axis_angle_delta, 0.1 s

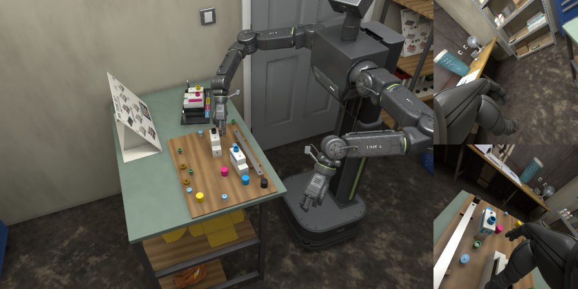R 574 -72 147, -1 1 -100, 43 90 0, 81, tips 13 -10 103, 20 88 105, 5 89 106, -9 34 56, -18 33 50. L 469 485 233, 0 0 -100, -83 -57 0, 39, tips 13 -14 104, 20 -65 105, 5 -65 105, -8 -34 56, -18 -33 50. Base. Camera 894 1025 1127, -18 -70 -69, -95 31 -7

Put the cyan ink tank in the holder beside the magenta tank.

right position: -0.7 6.0 -0.1; rotation: 0.02 -0.03 1.00 13.5; gripper: 8.0; index: 0.0 0.0 0.0; middle: 0.0 0.0 0.0; ring: 0.0 0.0 0.0; little: 0.0 0.0 0.0
left position: 0.0 0.0 0.0; rotation: -0.94 -0.26 -0.21 0.1; gripper: 3.9; thumb: 0.0 -0.1 0.0; index: 0.0 0.1 0.0; middle: 0.0 0.0 0.0; ring: 0.0 0.0 0.0; little: 0.0 0.0 0.0
base: 0.0 0.0 0.0
